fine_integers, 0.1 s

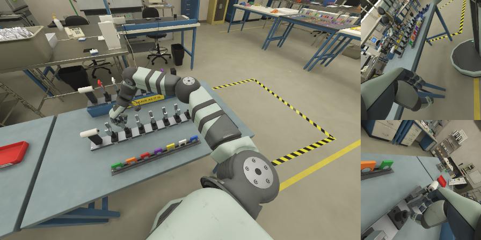R 592 -74 116, 0 0 -100, 20 98 0, 12, tips 13 27 104, 17 52 105, 3 50 105, -10 49 102. L 197 482 159, -8 9 -99, -61 79 12, 30, tips 13 -18 104, 17 -60 105, 3 -60 105, -11 -61 103. Base. Head -41 50. Camera 112 -49 602, 48 -42 -77, -66 -75 0
59175,-7397,11641,3179,31245,-52,1173,1277,2673,10375,1741,5196,10475,307,5016,10464,-1022,4859,10232,19725,48228,15853,9955,-29236,-1759,2965,1277,-1800,10445,1747,-6017,10536,292,-6033,10549,-1093,-6113,10252,0,0,0,-7152,8796

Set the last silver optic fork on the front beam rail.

59172,-7442,10881,3049,31338,10,0,1210,3605,10079,1723,4703,10297,330,4656,10305,-1007,4701,10175,19733,48228,15857,9956,-29239,-1769,2950,1209,-1781,10449,1744,-6043,10536,294,-6052,10555,-1090,-6066,10250,-8,-1,5,-7148,8796
